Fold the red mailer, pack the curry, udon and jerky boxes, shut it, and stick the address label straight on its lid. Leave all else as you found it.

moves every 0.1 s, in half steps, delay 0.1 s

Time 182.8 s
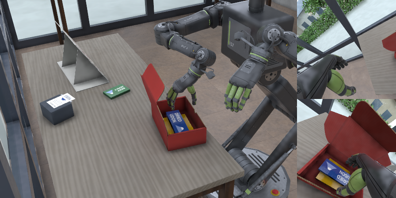C533 R521711567500600500403500476085t515497625i521597625m504596625r488597621l472597606e507661640 L560662490500600500578500563070t515496625i521411626m504410626r488411621l473408608e643652494

R484496593i500504500r500505500
R479502615i500503500e474498602
R478504623500506500500e479474606
R478502623501516498500e486464604
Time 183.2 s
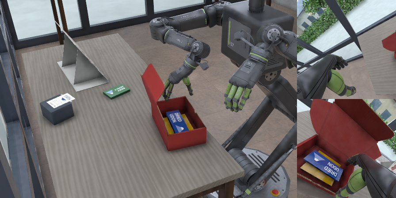C533 R517711588499600499403499477096t515490623i521603625m504604625r488605621l472603603e501662656 L560662491500600500578500563070t515496625i521411626m504410626r488411621l473408608e643652494

R469502619501536498500e494460588
R454502613503554499500e500448574
R432500600503562499500e506460565
R412500583502562501500e509484564 Le500500500
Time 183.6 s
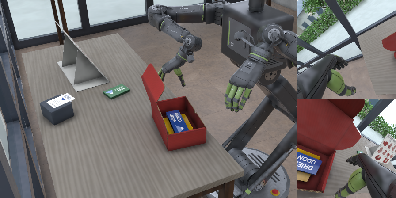C533 R509712612500600499400500506096t515490623i521602625m504604625r488605621l472603603e500653677 L560662490500600500578500563070t515496625i521411626m504410626r488411621l473408608e644651494

R400502576502562501500e509484551
R398498571502562501500e509478536
R396494566502562501500e507484526
R396498564502560501500
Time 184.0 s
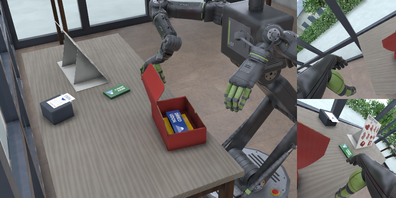C533 R487712628500600500414501551096t515490623i521602625m504604625r488605621l472603603e502648689 L560662491500600500578500563070t515496625i521411626m504410626r488411621l473408608e644651494

R393496562501554503500
R394496560501542503500
R392494560499524502500
R392498558e503500510
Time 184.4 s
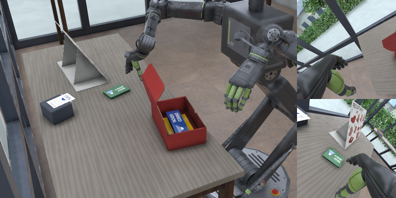C533 R464712641500600500438500578096t515490623i521602625m504604625r488605621l472603603e503649692 L560662490500600500578500563070t515496625i521411626m504410626r488411621l473408608e644651494

R396514555e500502500
R405530548501498503500e497522492
R440546530
R475550514
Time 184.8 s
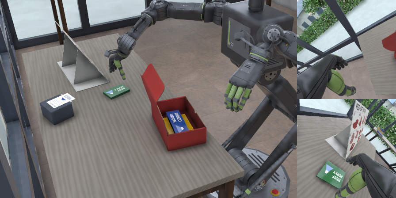C533 R443716652501600500439501580096t515490623i521602625m504604625r488605621l472603603e503651693 L560662491500600500577500563070t515496625i521411626m504410626r488411621l473408608e644651494

R495534502
hold
hold
hold
